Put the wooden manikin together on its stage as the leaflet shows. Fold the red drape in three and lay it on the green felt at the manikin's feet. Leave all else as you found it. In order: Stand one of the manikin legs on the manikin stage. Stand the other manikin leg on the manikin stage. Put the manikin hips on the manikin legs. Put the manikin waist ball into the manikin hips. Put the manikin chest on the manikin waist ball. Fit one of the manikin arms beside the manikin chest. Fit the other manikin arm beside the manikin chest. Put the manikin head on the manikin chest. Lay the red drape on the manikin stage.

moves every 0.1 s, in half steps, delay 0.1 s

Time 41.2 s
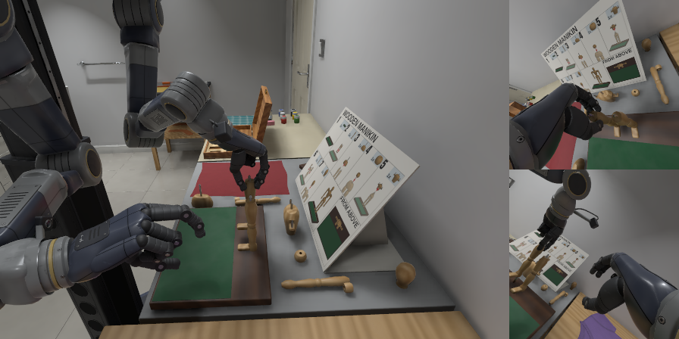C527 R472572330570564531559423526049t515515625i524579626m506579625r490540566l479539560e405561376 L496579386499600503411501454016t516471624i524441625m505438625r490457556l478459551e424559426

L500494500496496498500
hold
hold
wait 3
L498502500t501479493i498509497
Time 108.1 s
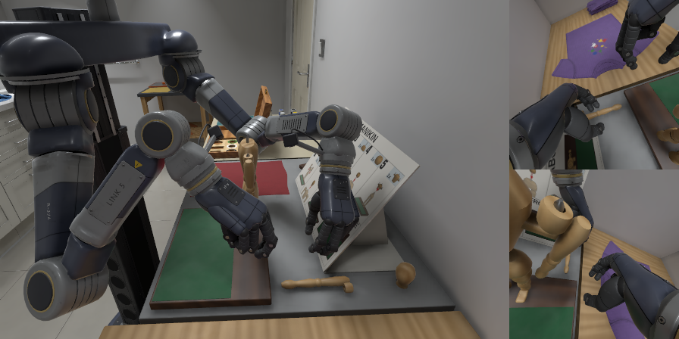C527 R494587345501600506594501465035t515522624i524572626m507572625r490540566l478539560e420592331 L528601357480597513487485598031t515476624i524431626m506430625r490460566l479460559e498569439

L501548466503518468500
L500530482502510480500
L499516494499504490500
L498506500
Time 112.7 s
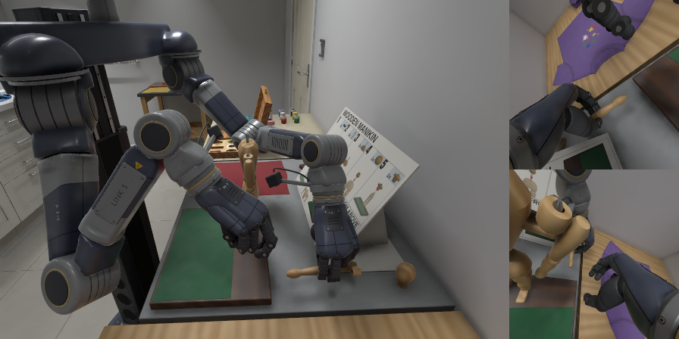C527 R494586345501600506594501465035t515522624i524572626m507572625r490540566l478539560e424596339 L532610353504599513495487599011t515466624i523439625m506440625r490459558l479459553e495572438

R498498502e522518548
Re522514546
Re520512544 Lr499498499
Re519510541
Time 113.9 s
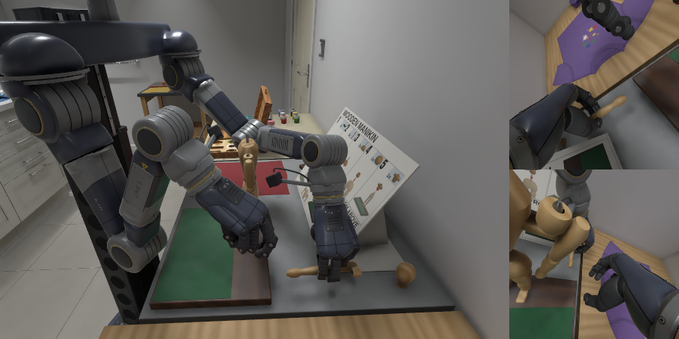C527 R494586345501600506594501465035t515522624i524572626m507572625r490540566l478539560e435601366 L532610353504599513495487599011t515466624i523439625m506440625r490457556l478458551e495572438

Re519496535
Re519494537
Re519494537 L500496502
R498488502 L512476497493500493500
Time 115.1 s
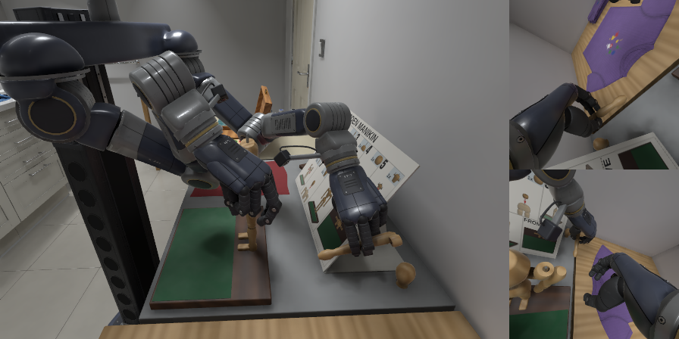C527 R497564345501600505591501458035t515522624i524572626m507572625r490540566l478539560e470568402 L547586347535593493502507600011t515466624i523439625m506440625r490457556l478458551e500567441

R514396505496512500500e540376541 L535410491481510463500
R519396506498510500500e525376540 L529408491481512461500
R523396508498510500500e509376537 L524408494481514459500
R527398508498512502500e494380543 L516408497480516458500
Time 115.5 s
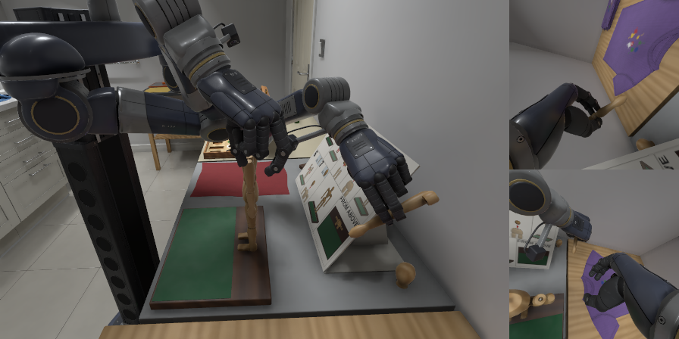C527 R502541347501600503587501451035t515522624i524572626m507572625r490540566l478539560e476540411 L555565344558578476515519597011t515466624i523439625m506440625r490457556l478458551e503565443

R531400509498512502500e483384536 L510406499482518453500t500488496i499507497
R539402513498510500500e487410515 L498412502482520451500
R545406512498510498500e506448481 L486418505482522451500
R555418513498512498500e521478460 L477432512486524451500
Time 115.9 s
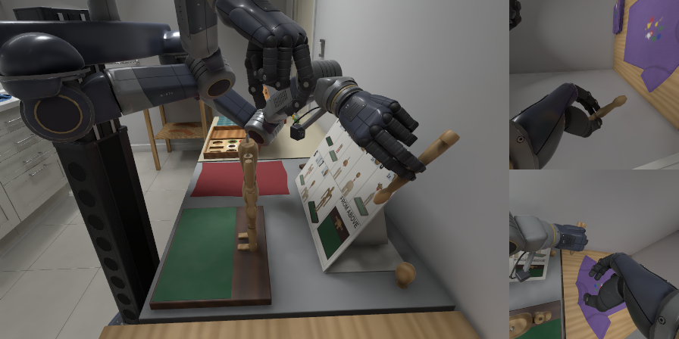C527 R510519349501600502583501444035t515522624i524572626m507572625r490540566l478539560e474520413 L556545344576548457537522590011t515466624i523440624m506440625r490457556l478458551e505566448

R563430515498512500500e522486456 L467446519488526449500
R574452518498510500500e519486460 L454466528488528451500
R580474521500510500500e510488475 L443486537490530455500
R576506522500510500500e503500492 L440512545493530460500
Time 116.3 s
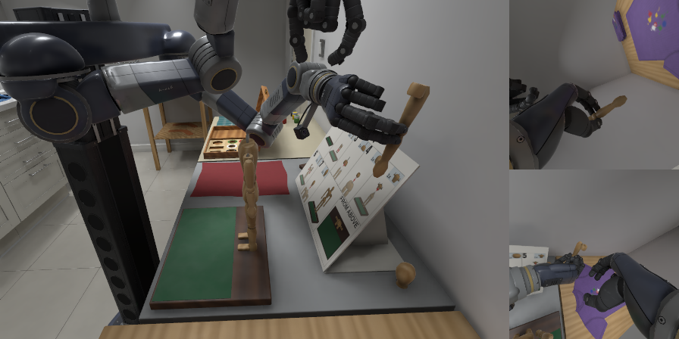C527 R526508353500600501577501437035t515522624i524572626m507572625r490540566l478539560e478517405 L547536349577515438561511578011t514466624i523440624m506440625r490457556l478458551e504573459

R568536518498510498500e501518506 L444532549493526466500
R549546514498508498500 L455536540496520476500
R527538508500506498500 L470530527499512486500
R510522501 L483520511499506494500
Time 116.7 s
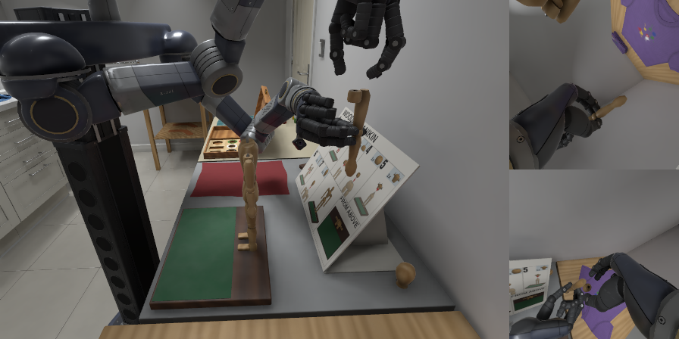C527 R538516356500600500573500432035t515522624i524572626m507572625r490540566l478539560e478521406 L537541357568499427573501568011t514466624i523440624m506440625r490457556l478458551e498582470

hold
hold
hold
hold
hold
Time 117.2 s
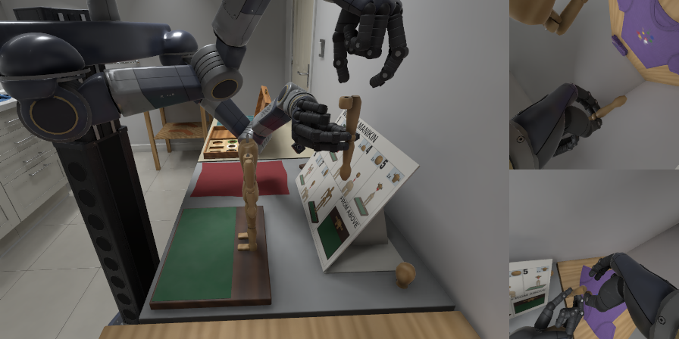C527 R538517356500600500573500432035t515522624i524572626m507572625r490540566l478539560e478522407 L537542357568498426574500568011t514466624i523440624m506440625r490457556l478458551e497583470

hold
hold
L496500498
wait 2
R496514502500510500500 L498498500
R494532502498518502500
R494544502498518502500
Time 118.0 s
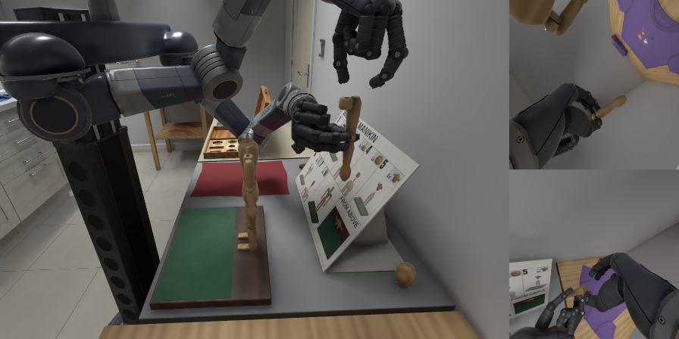C527 R538520356500600500569500428035t515522624i524572626m507572625r490540566l478539560e478525408 L536543357568498426574500568011t514466624i523440624m506440625r490457556l478458551e497583470

R496548502500512500500
R496544502500506500500
R496532500
R496516500
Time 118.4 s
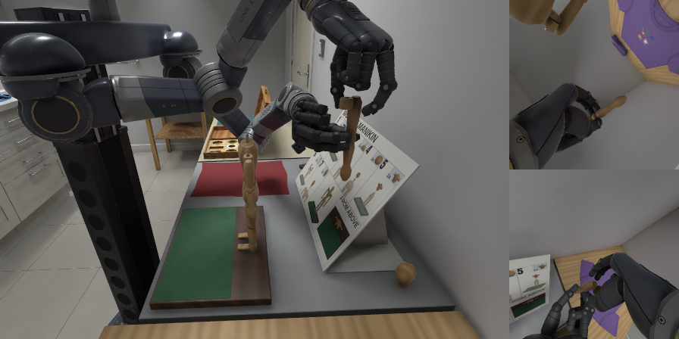C527 R538529356499600499564500423035t515522624i524572626m507572625r490540566l478539560e477533409 L537543357568498426574500568011t514466624i523440624m506440625r490457556l478458551e497583470

hold
hold
hold
Rt500505500i500493500m500496500
hold
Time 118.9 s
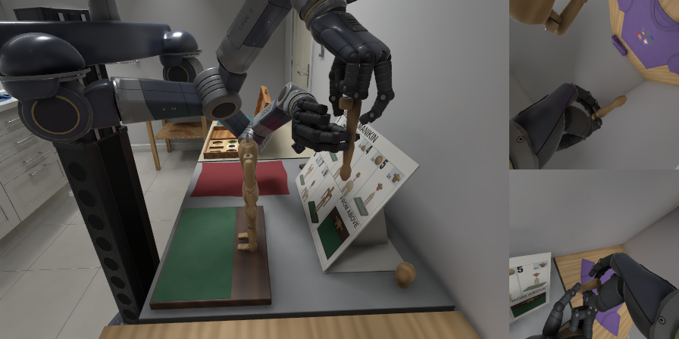C527 R538531356499600499564500423033t515522624i524571626m507571625r490540566l478539560e477534410 L537543357568498426574500568011t514466624i523440624m506440625r490457556l478458551e497583470

Rt500505500i500493499m500496500
Rt500505500i500493499m500495500
Rt500504500i500494500
Rt500504500m500495500
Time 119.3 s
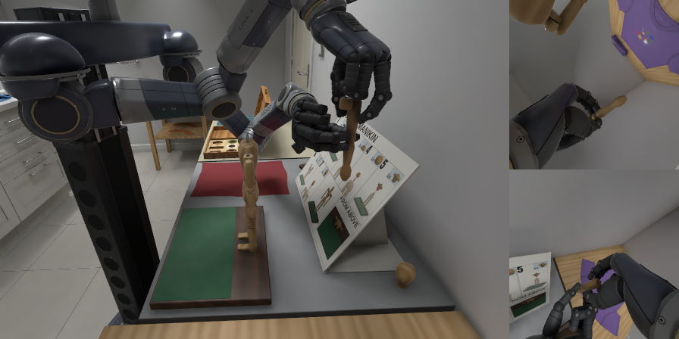C527 R538531356499600499564500423019t515529624i524561625m507565625r490540566l478539560e477534410 L537543357568498426574500568011t514466624i523440624m506440625r490457556l478458551e497583470

Rt500504500i500495500m500495500
Rt500504500i500498500m500495500
Rt499500500i500499500m500495500
Rm500495500
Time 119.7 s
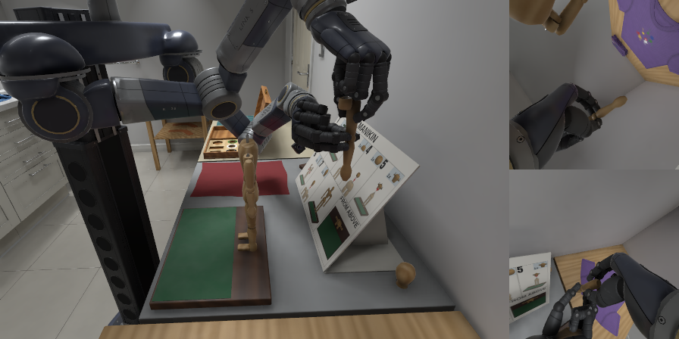C527 R538531356499600499564500423013t515531625i524559626m507560625r490540566l478539560e477534410 L537543357567498426574500568011t514466624i523440624m506440625r490457556l478458551e497583470

Rt500504499i499497499m500499500
Rt501510497i499494498m499499498r500500498l500500499
Rt501514496i499493498m499498498r500500497l501500497
Rt501512497m500496498
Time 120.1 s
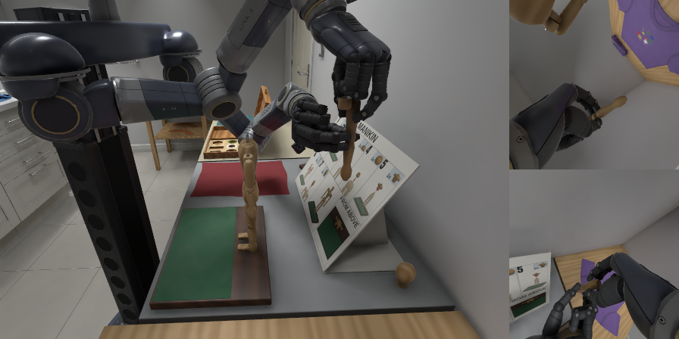C527 R538531356499600499564500423011t515533624i524558626m506559625r490540565l478539558e477534410 L537543357568498426574500568011t514466624i523440624m506440625r490457556l478458551e497583470

Rr500500497
Rm500495498r500500497l501501498 Lt502488496i500505498
Rl501500498
Rt502510497r500500497l500500498
Rl500500498
hold
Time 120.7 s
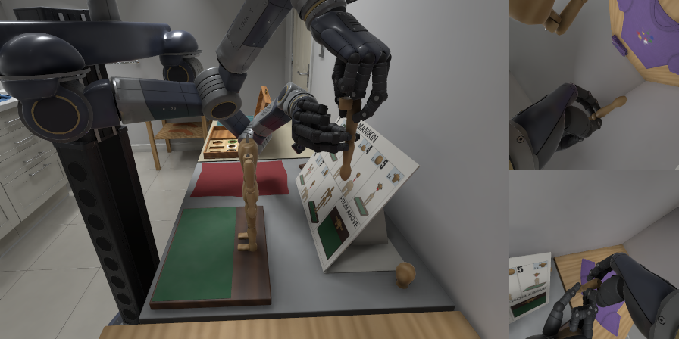C527 R538531356499600499564500423010t515533624i525558626m506559625r490540560l479540554e477534410 L537543357567498426574500568011t515466624i524440624m506440625r490457556l478458551e497583470

Rr500501497l500501498
hold
hold
Ri498493498r500501499l500501499 Lt501494499i499503500m500503499
Lt501500500i500501500m500501500
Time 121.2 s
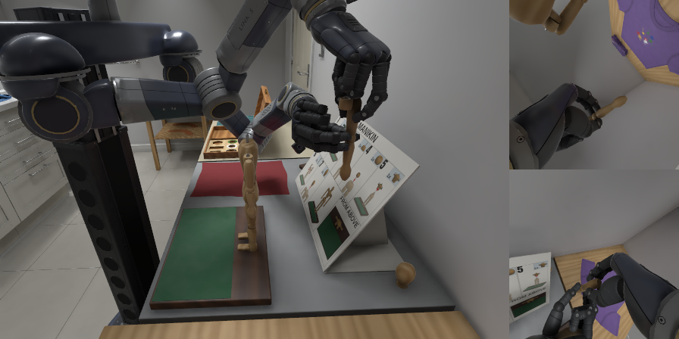C527 R538531356499600499564500423010t515533624i525558626m506559625r490541557l478541552e477534410 L537543357567498426574500567011t515466624i524440624m506440625r490457556l478458551e497583470

Lt500502500i500499500m500499500
Ri498493497r499501499l500501499 Lt500502500i500497500m500497500
Rm500495498 Lt500503500i500495500m500496500
Rt501511497r500502499 Lt500508500i500491500m500490500r500501502l500501501
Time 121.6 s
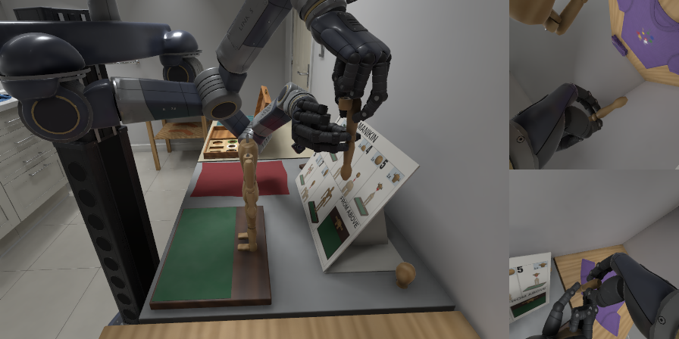C527 R538531356499600499564500423010t515533624i524558626m506559625r490542556l478542551e477534410 L537543357568498426574500568016t515469624i523438624m506438625r490457556l478458551e497583470

Lt500509500i500492501m500491500r501503503l501503503
Rr500501500 Lr500502506l501502505
Lr500501504
Li500499500r500500503
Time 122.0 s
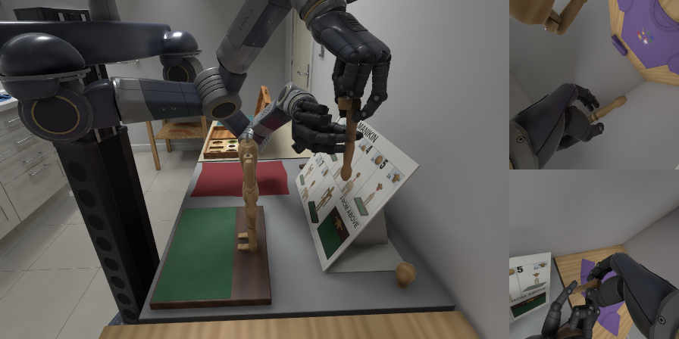C527 R538531356499600499564500423010t515533624i524558625m506559625r490543556l478542551e477534410 L537543357568498426574500568033t514477624i523429625m506429625r490460560l479461555e497583470

Lr500500502l500499503
Lr500500502
L492498505r500500502
L485498513r500500502l500500501
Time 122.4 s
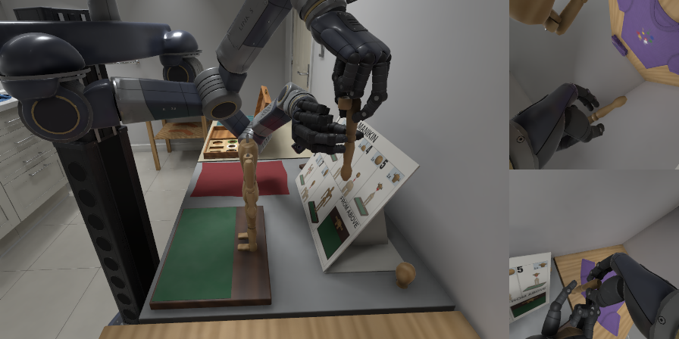C527 R538531356499600499564500423010t515533624i524558625m506559625r490543556l478542551e477534410 L537543357568498426574500568035t514478624i523429625m506429625r490459563l478460558e497583471

L474500526r500500502
L459500542r500500502l500501501
L459500542
L468500531
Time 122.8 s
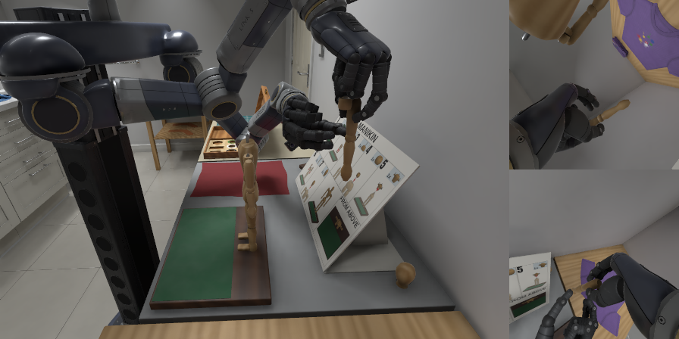C527 R538531356499600499564500423010t515533624i524558625m506559625r490543556l478542551e477534410 L530543364568498426574500568035t514478624i523429625m506429625r490460565l478461559e492588475

R498500498 L481500518l501500501
hold
hold
hold
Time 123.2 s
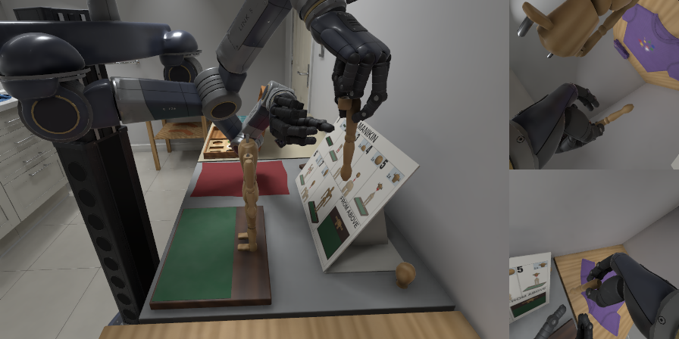C527 R538531356499600499564500423010t515533624i524558625m506559625r490543556l478542551e477534409 L527543367568498426574500568035t514478624i523429625m506429625r490460566l479461560e490589476

hold
hold
R496494500e497490506 L498494500
R496482500e498478502 L498482500e506480501
R498466500e502468498 L496468500e506466501
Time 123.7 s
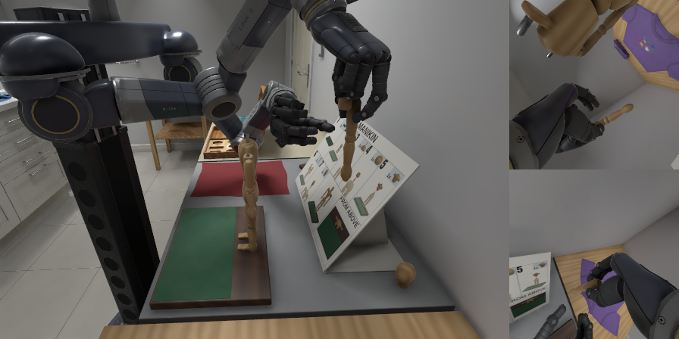C527 R538530356499600499564500423010t515533624i524558625m506559625r490543556l478542551e477532410 L527542367568498426574500568035t514478624i523429625m506429625r490459566l479461560e490588477

R498454498e504458496 L496454498e506456498
R496448498e504452496 L496448498e508452495
R496454500e502456496 L498454500e504456498
R498458500e502460498 L498460500e502458500
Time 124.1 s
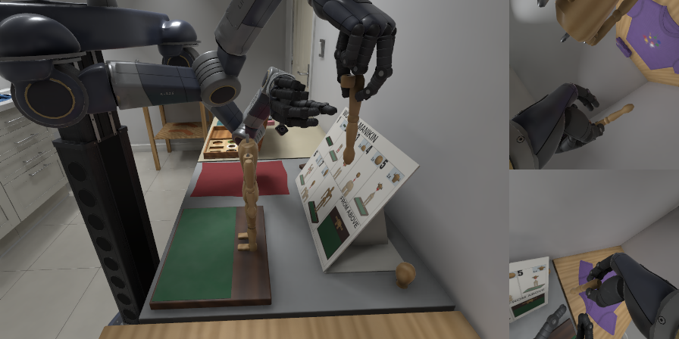C527 R538520356499600499564500423010t515533624i524558625m506559625r490543556l478542551e477522410 L527532367568498426574500568035t514478624i523429625m506429625r490459566l479461560e492578476

R498460500e502460498 L498460500e502460500
R498462500e502462498 L498462500e500460498
R496462500e502462498 L496460498e500460498
R496466498e500464500 L496466498e496462500
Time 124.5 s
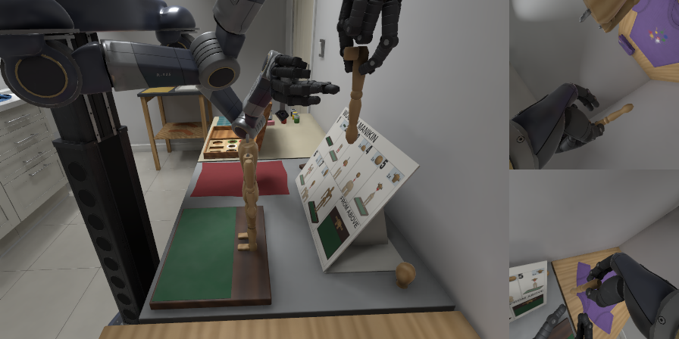C527 R538512356499600499564500423010t515533624i524558625m506559625r490543556l478542551e477513410 L528523367568498426574500568035t514478624i523429625m506429625r490459566l479461560e491569476

R496478498e498476502 L496478500e492472503
Le494488501
L498500500
hold
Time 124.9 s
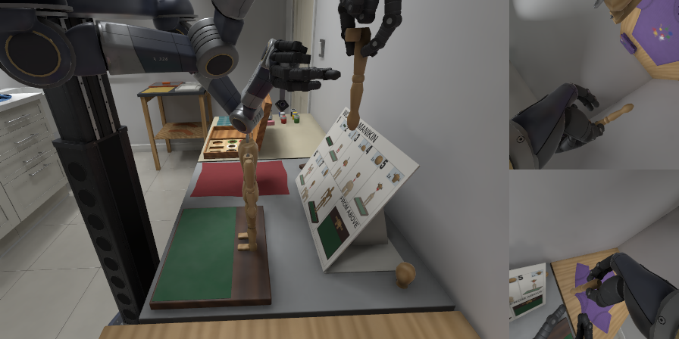C527 R537508356499600499564500423010t515533624i524558625m506559625r490543556l478542551e477510410 L527520367568498426574500568035t514478624i523429625m506429625r490459566l479461560e490566477

R498498500
hold
B497499501
B487496504
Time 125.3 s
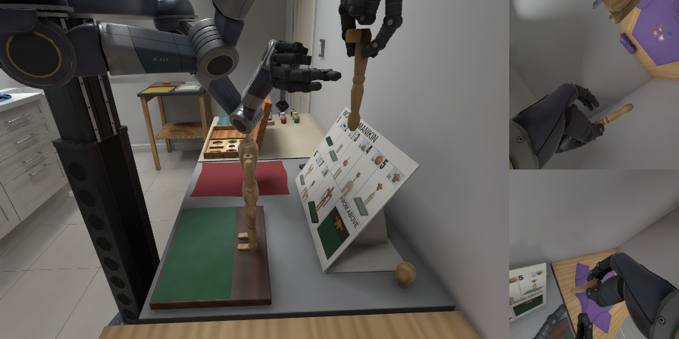C527 R538508356499600499564500423010t515533624i524558625m506559625r490543556l478542551e476510410 L527520367568498426574500568035t514478624i523429625m506429625r490459566l479461560e490566477

B474493508
B461489512
B451486515
B445483517
